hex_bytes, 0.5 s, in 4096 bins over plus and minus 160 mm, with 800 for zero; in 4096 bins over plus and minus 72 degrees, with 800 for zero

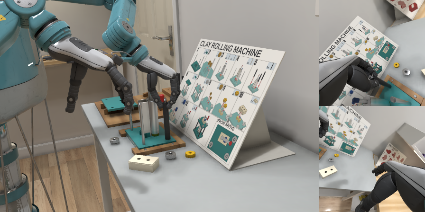R -130 181 619, 0 100 0, 98 0 -18, 96, tips 15 -12 123, 21 106 124, 4 106 125. L -5 269 899, 2 100 1, -100 2 1, 6, tips 15 -36 124, 24 -58 125, 7 -56 125. Base. Camera 393, -2 29 96, 100 8 0

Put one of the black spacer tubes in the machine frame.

8008008008008008000008008008008008008008008008007FF802818800800800FFF7FC86382D80C7B28218047DA814800800800
